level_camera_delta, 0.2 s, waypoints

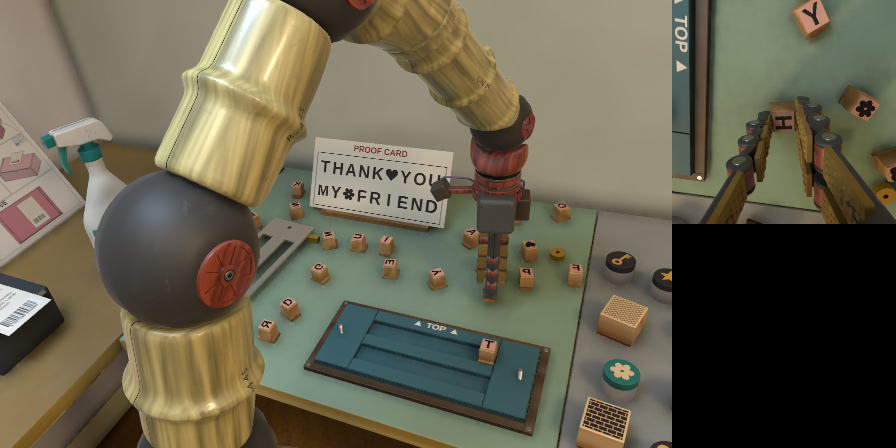R 179 630 703, 0 100 -1, 23 1 97, 21. Base. Camera 675, -7 57 82, 99 11 0

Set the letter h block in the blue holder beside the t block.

R500478500501479500497 B500500500
